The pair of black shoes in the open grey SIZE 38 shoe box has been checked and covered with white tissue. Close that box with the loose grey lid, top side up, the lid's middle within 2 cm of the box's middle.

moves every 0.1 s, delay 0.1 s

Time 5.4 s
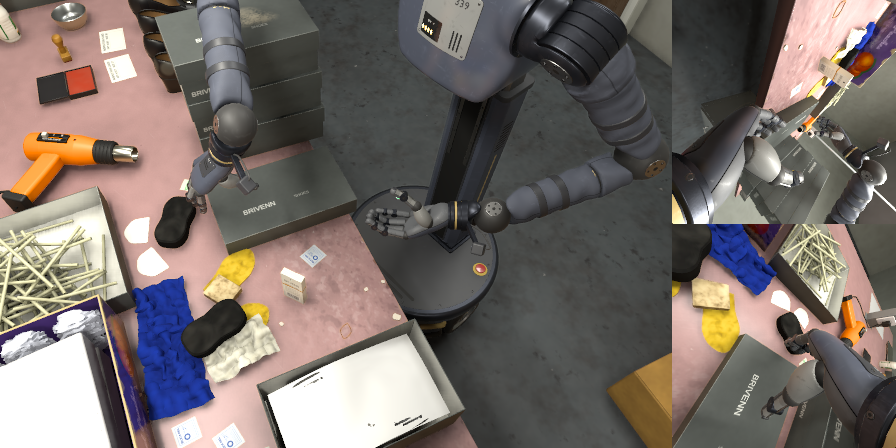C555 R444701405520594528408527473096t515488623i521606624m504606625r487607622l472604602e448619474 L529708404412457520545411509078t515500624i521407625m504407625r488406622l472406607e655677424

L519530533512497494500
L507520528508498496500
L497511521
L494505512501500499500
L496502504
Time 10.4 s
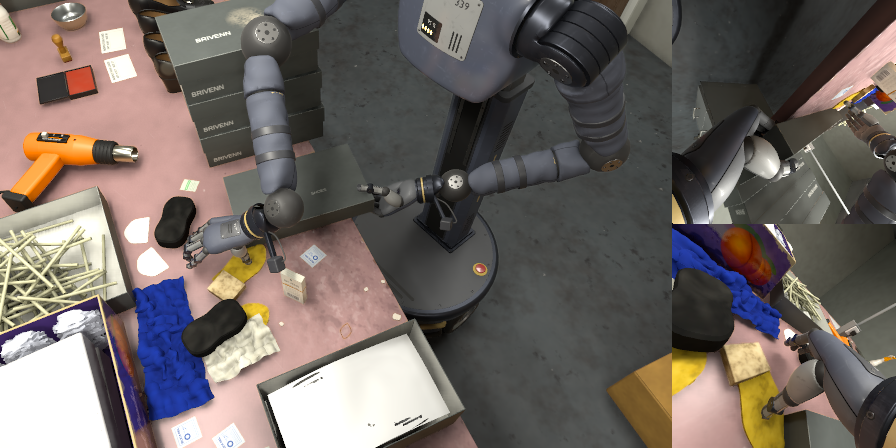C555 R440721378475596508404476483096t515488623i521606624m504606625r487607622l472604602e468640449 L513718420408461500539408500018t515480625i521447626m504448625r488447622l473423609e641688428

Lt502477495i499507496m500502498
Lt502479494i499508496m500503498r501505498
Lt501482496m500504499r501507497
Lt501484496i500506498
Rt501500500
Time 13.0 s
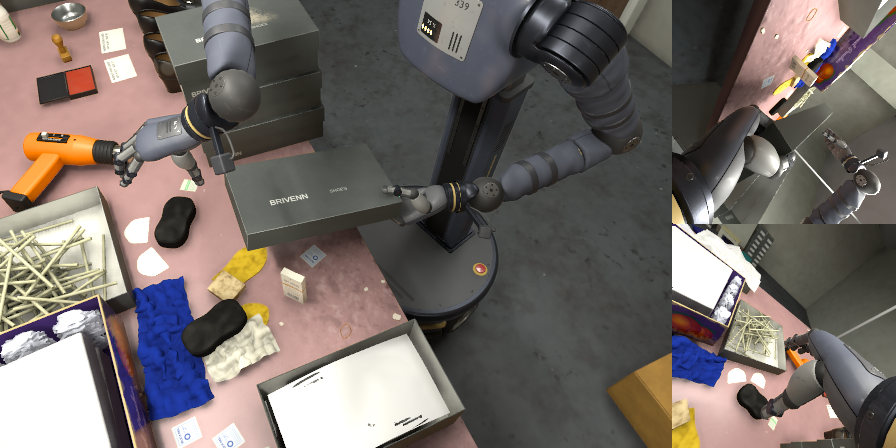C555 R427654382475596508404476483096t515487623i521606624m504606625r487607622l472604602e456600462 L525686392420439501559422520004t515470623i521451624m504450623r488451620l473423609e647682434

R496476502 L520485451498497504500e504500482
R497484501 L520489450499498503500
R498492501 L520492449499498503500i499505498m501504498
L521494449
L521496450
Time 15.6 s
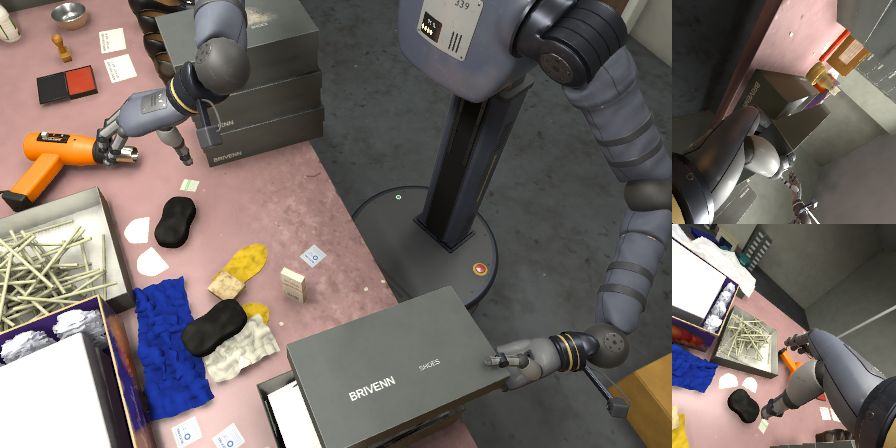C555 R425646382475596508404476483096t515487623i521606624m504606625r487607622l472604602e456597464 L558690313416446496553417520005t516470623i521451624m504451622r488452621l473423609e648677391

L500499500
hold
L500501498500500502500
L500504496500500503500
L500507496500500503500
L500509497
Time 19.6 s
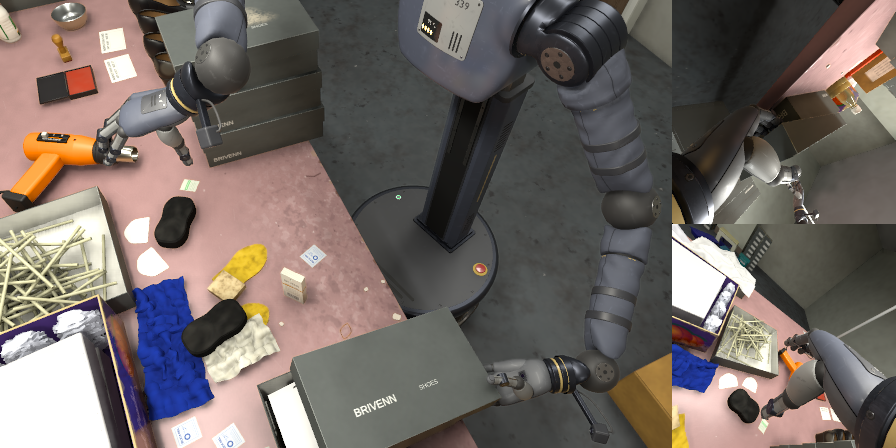C555 R425646382475596508404476483096t515487623i521606624m504606625r487607622l472604602e456596464 L561710312414449494551414505058t515490624i521417625m504417625r488415621l473405607e639682387

L509507512501501497500l500505502
L508506513l500506502
L508506514501501499500l499503501
L506504511
L504502508l500501500
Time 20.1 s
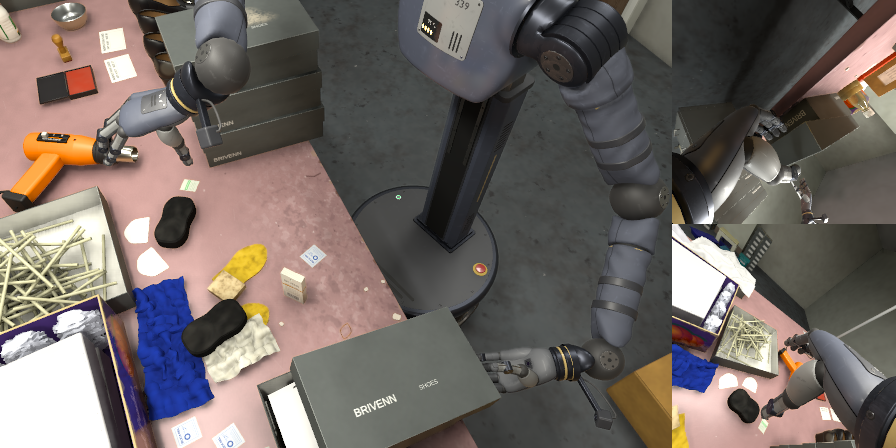C555 R425646382475596508404476483096t515487623i521606624m504606625r487607622l472604602e456596464 L566714319413452495548413503058t515490624i521417625m504417625r488416622l472412609e643681392

L502501505
hold
Ll500502500
hold
Lt500496500i500505500m500504500r500504500l500504500
L499501501t500488500i500512500m500512500r500512500l500511500
L498503503t500488500i500512500l500511500
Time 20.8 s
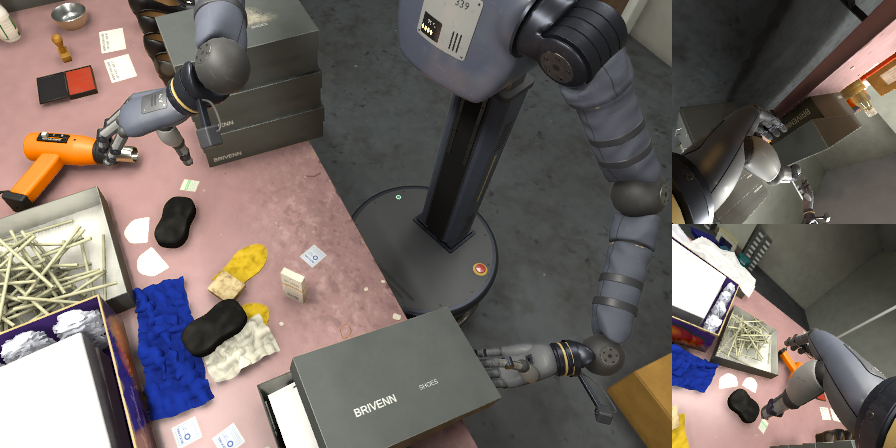C555 R425646382475596508404476483096t515487623i521606624m504606625r487607622l472604602e456596464 L566714320413451495549413503054t515488624i521420625m504419625r488418622l472416609e644681393

L497504504500500501500t500489500i500512500m500512500r500512500l500511500
L498503503t500490500i500504500m500505500r500506500l500510500
L498502503i500504500m500505500r500506500l500505500
L498502503500500501500t500497500i500504500m500504500r500504500l500504500
L499502504t500501500i500501500m499500500
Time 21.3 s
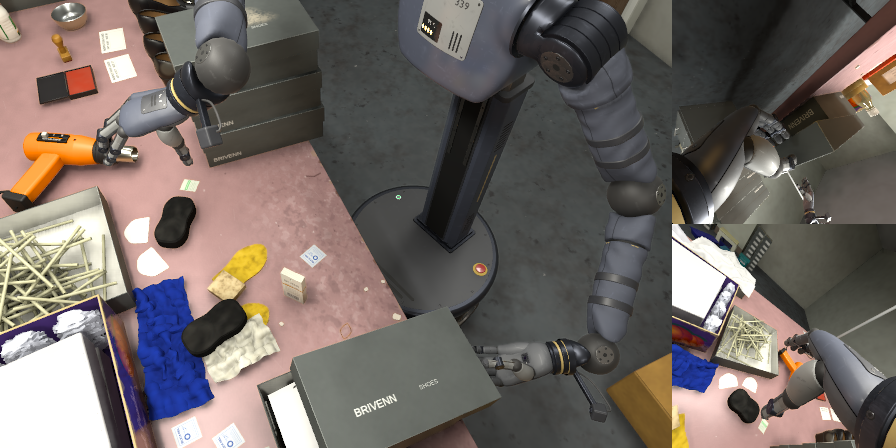C555 R425646382475596508404476483096t515487623i521606624m504606625r487607622l472604602e456596464 L565716322413450495549413503025t515472624i521432625m504433625r488433622l472432609e643682394

L499502504t500495499i500503500m500501500
L498502504500500501500t501486496i500507498m500503499
L498502503t502479493i500511497m500506498
L498502503t500503501i500499500m500501500
L498500503i500496502m500499501
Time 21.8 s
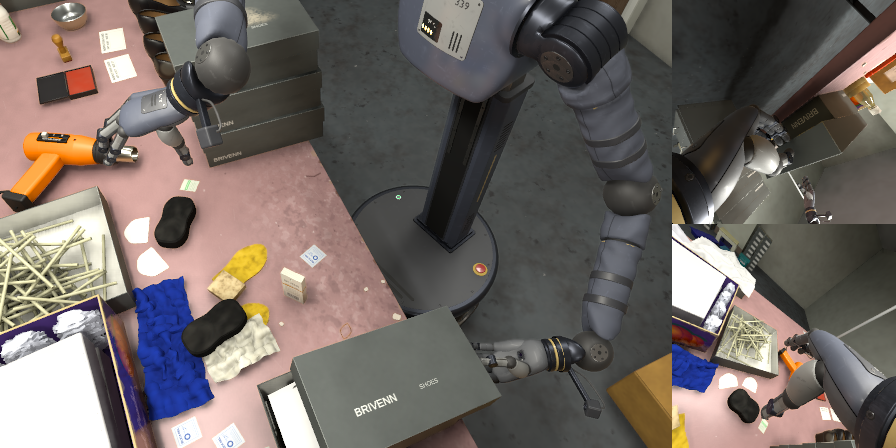C555 R425646382475596508404476483096t515487623i521606624m504606625r487607622l472604602e456596464 L564717323414449495551414503003t516457620i521442623m504438624r488435622l472433610e642683396

L497490501500500497500
L495479499500500493500i500498501
L491475496500500490500e524478491
L487476495500500490500e521476485
L483480493500500490500
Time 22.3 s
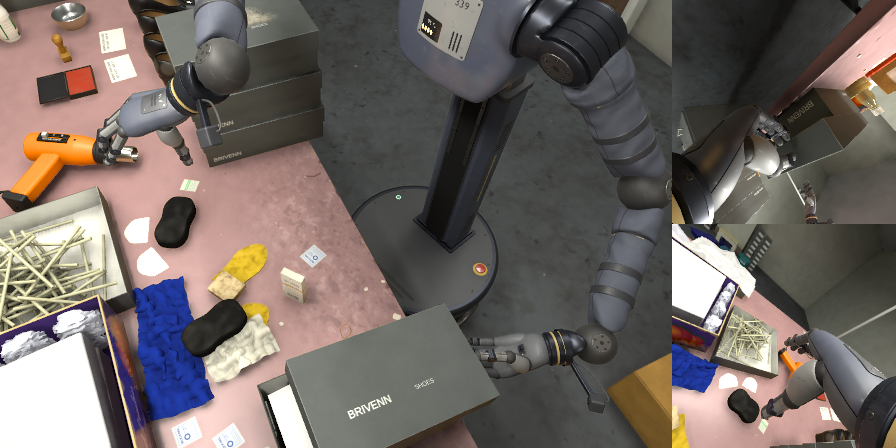C555 R425646382475596508404476483096t515487623i521606624m504606625r487607622l472604602e456597464 L561709323409459495541409502020t515470624i521435626m504436625r488435622l472433610e650675393

L480485492501500490500
L481491492501500491500i500501499
L483494493500500492500
L489496496500500490500
L495496498501500487500
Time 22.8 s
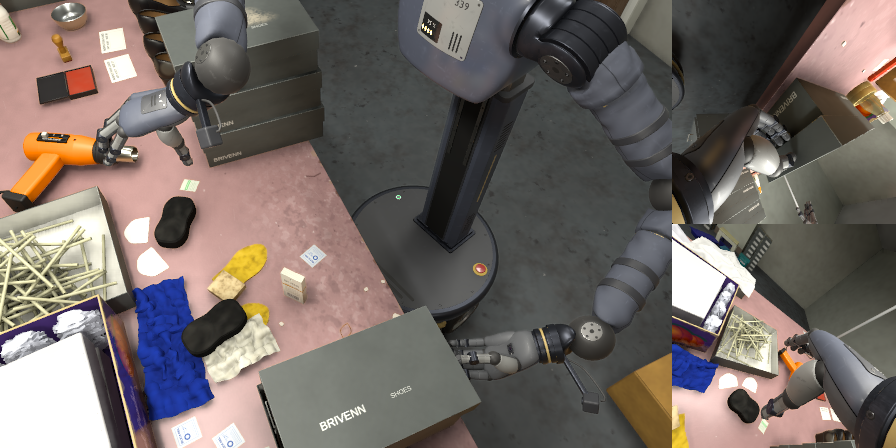C555 R425646382475596508404476483096t515487623i521606624m504606625r487607622l472604602e456597464 L551704319403475494525403502020t515471624i521436625m504436625r488435622l472433610e653665380

L498497500501500486500
L498497500501500487500
L499498500501500492500
L499499500500500497500
Li501501500
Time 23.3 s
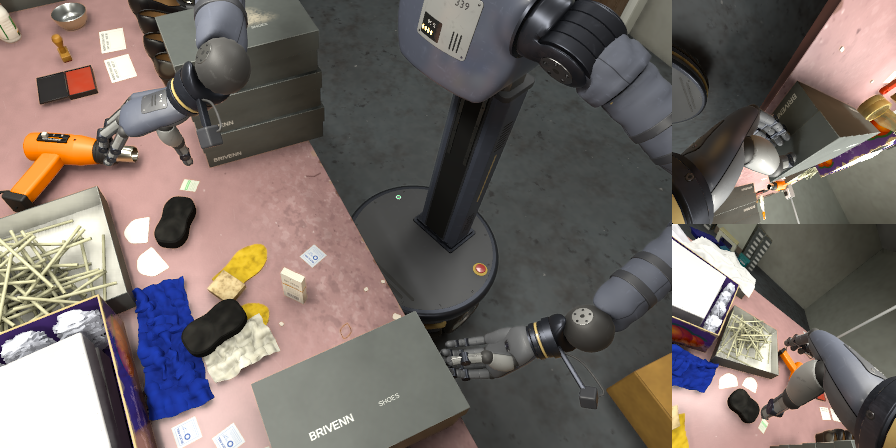C555 R425646382475596508404476483096t515487623i521606624m504606625r487607622l472604602e456597464 L550703319400495494505400500020t515471624i521435625m504436625r488435622l472433610e656650370

hold
L500499500500500499500t500505500i500496501m500495500r500496500l500496500
L500498500500499496500t500513500i500485500m500487500r500489500l500488500
L499497501501497491500t500521500i500474500m500480500r500482500l499480500
L498496501501496486500t500526500i500465497m500475500r500476500l500479498
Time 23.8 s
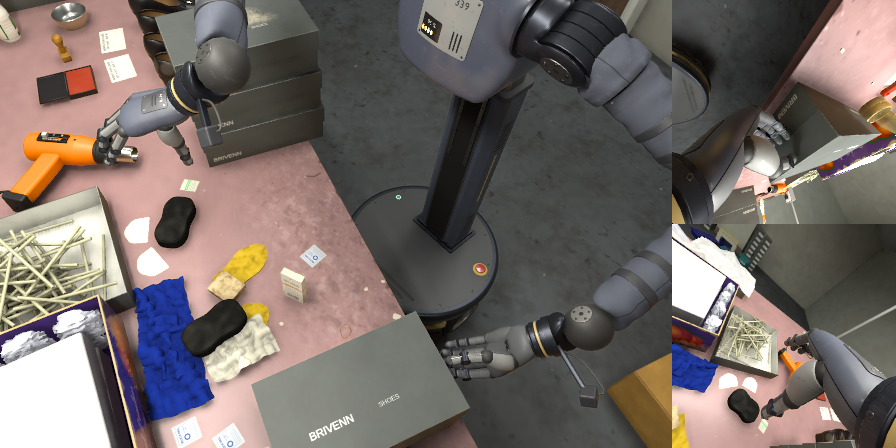C555 R426646382475596508404476483096t515487623i521606624m504606625r487607622l472604602e456597464 L550703319400499493501400500036t515478624i521427626m504428625r488428622l472425610e655643366

L497496501502496483500i500480499r500481499l501485498
L495496501502498482500i499494500r500488499
L492498501503499482500i500504501
L493502497502498482500m500499500l500497499e467466476
Re499503501 L495507494502498484500e458460473
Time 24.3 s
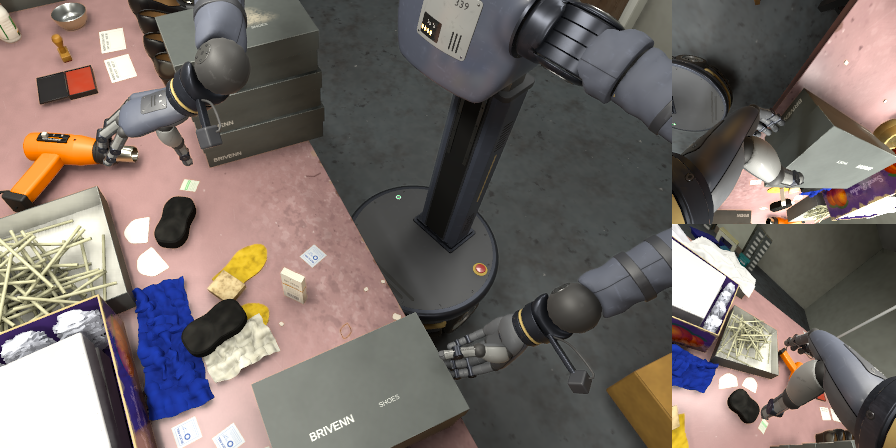C555 R425646382475596508404476483096t515487623i521606624m504606625r487607622l472604602e456596464 L547703319405531489470405496081t515501624i521405625m504406625r488405621l473406607e642618350

L497514496501499488500
L498518497501500493500e465482485
L499516500501500497500
L500511500
L501506500
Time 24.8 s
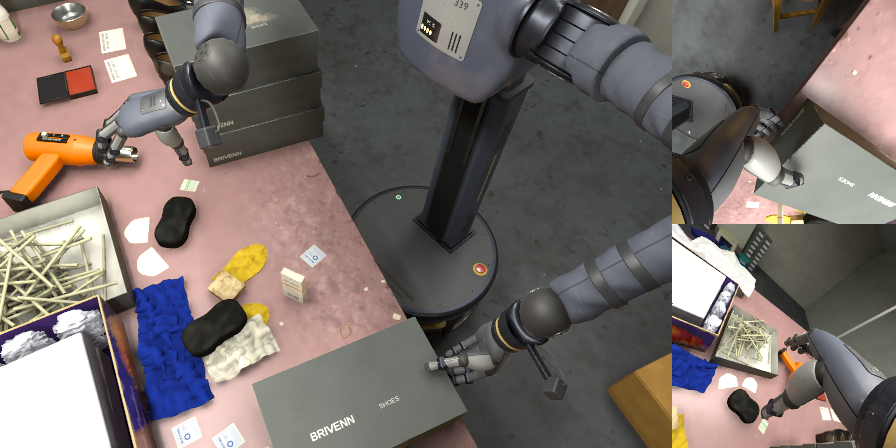C555 R425647382475596508404476483096t515487623i521606624m504606625r487607622l472604602e456597464 L546711317411545489455411494081t515501624i521405625m504406625r488405621l473404607e626608342

L501502500500500499500t500499500
Lt500497500
hold
L500499500t500500501i500496500m500495500r500496500l500497499
L503490501t500507500i500490500m500490500r500490500l499493496e504490503
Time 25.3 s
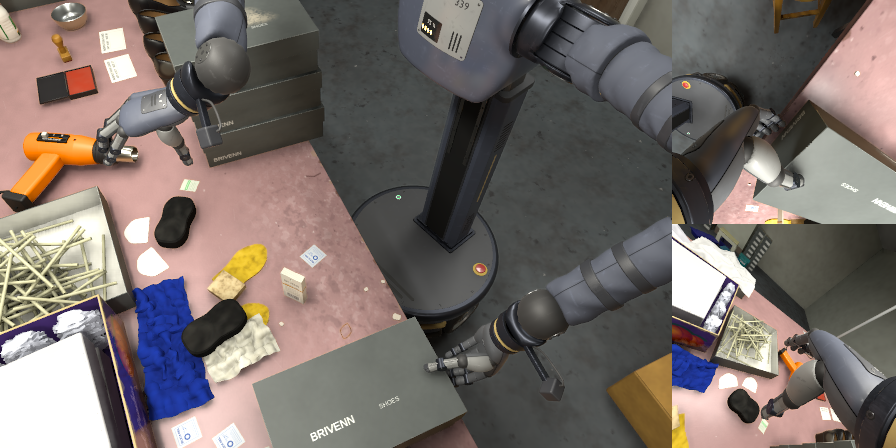C555 R425646382475596508404476483096t515487623i521606624m504606625r487607622l472604602e456597464 L546712317412546489455411494083t515503624i521405625m504406625r488405621l473404607e626608342

L506479502t500508499e509485506
L508469504t500506499m500494500e517479511
L511464507e517472514
L512466507e511468514
L511470505e508473513
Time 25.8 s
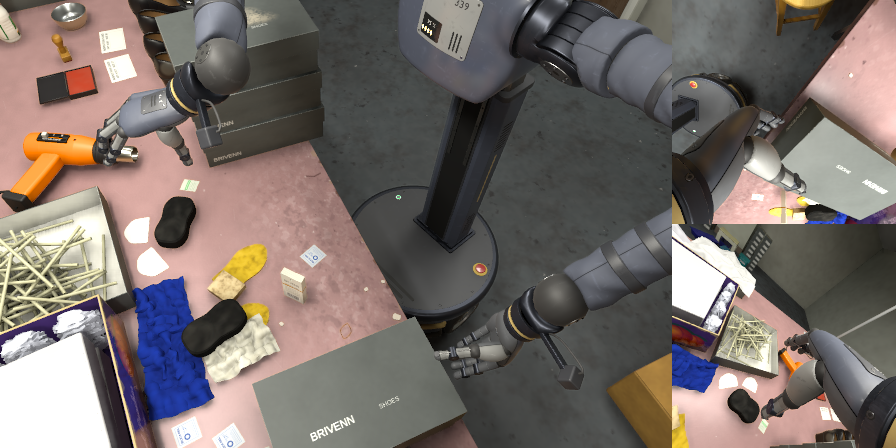C555 R425646382475596508404476483096t515487623i521606624m504606625r487607622l472604602e456597464 L551698319412546489455411494096t515511623i521397625m504396625r488396621l472400605e632595348

L509478503e510482512
L506485502
L503492501
hold
L500500500
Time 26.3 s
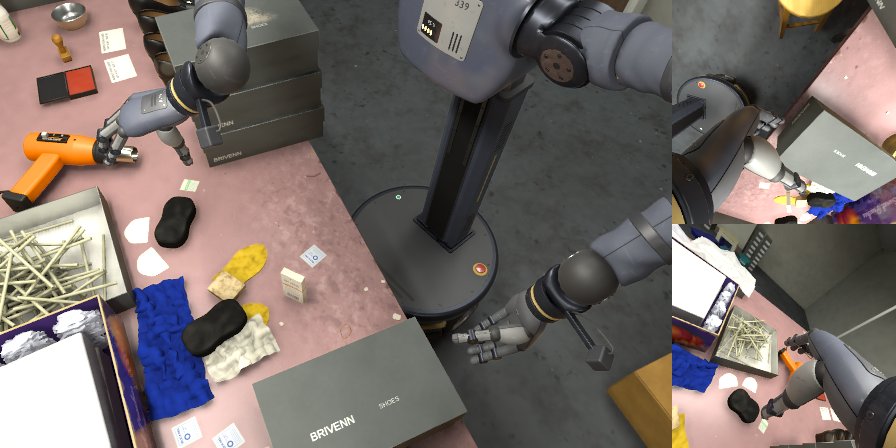C555 R425646382475596508404476483096t515487623i521606624m504606625r487607622l472604602e456597464 L554689321412546488455411494096t515511623i521397625m504396625r488396621l472400605e635590352

hold
hold
hold
hold
hold
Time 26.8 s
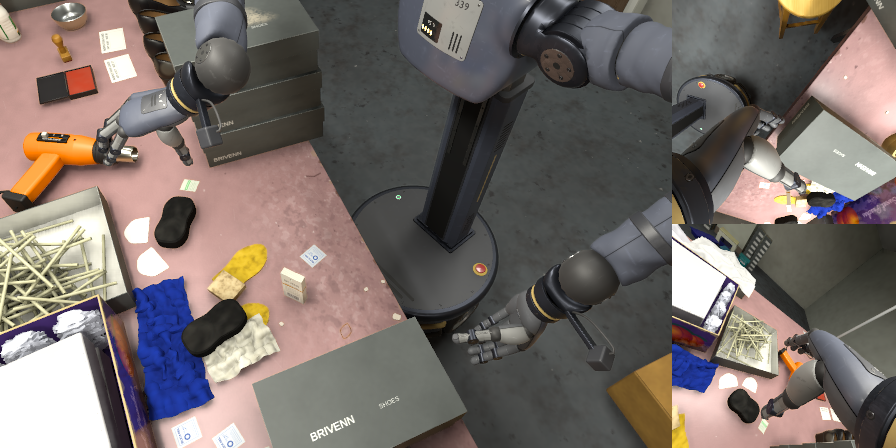C555 R425646382475596508404476483096t515487623i521606624m504606625r487607622l472604602e456597464 L554690321412546489455411494096t515511623i521397625m504396625r488396621l472400605e635590352

hold
hold
hold
hold
hold
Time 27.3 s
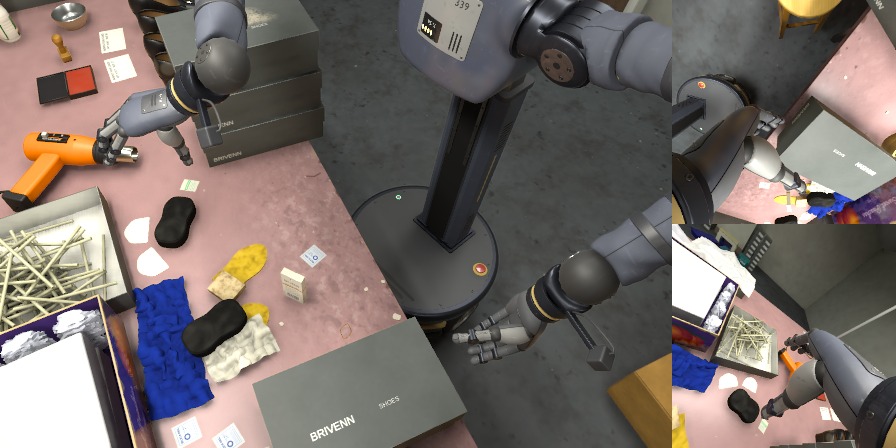C555 R425646382475596508404476483096t515487623i521606624m504606625r487607622l472604602e456597464 L554690321412546489455411494096t515511623i521397625m504396625r488396621l472400605e635590352

done
